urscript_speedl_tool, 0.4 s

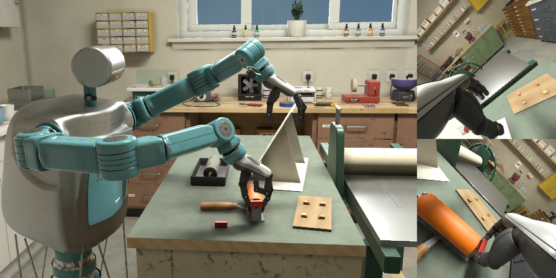R 126 447 1165, 0 100 0, 100 0 -2, 17, tips 16 24 124, 16 67 125, 7 43 64. L 226 256 1345, 0 100 0, -100 0 3, 68, tips 15 -5 125, 21 -88 126, 4 -88 126. Base. Camera 511, 0 23 97, 100 1 0

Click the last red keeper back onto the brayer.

speedl(in_tool([0.001, 0.000, 0.012, 0.00, 0.00, 0.00]), a=5) # right
rq_move(214) # right
set_thumb([-0.001, -0.037, 0.010]) # right
set_index([-0.004, 0.034, 0.010]) # right
set_middle([0.000, 0.000, 0.003]) # right
speedl(in_tool([0.000, 0.000, 0.000, 0.00, 0.00, 0.00]), a=5) # left
rq_move(74) # left
set_thumb([0.000, 0.000, 0.000]) # left
set_index([0.000, 0.000, 0.000]) # left
set_middle([0.000, 0.000, 0.000]) # left
set_base([0.000, 0.000, 0.000])
